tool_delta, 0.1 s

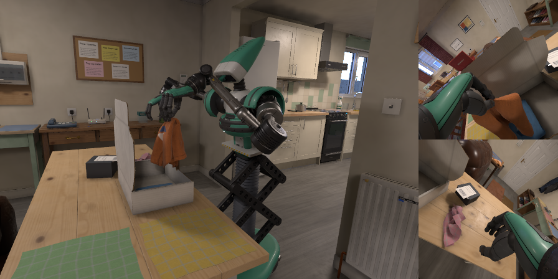R -301 164 1316, 1 100 1, -89 1 -46, 34, tips 15 22 125, 21 71 125, 4 71 125, -12 71 122, -27 73 110. L -153 104 853, -23 97 -12, 86 26 45, 0, tips 15 -37 125, 22 -49 125, 8 -50 126, -12 -47 122, -27 -49 109. Base. Camera 1205, 1 21 98, 100 -3 0

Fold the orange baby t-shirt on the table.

R500500500500500500499t500499499i500501500l500500500 L496485504505501500500t506462479i497521490m496512493r500500500l500500500 B500500500
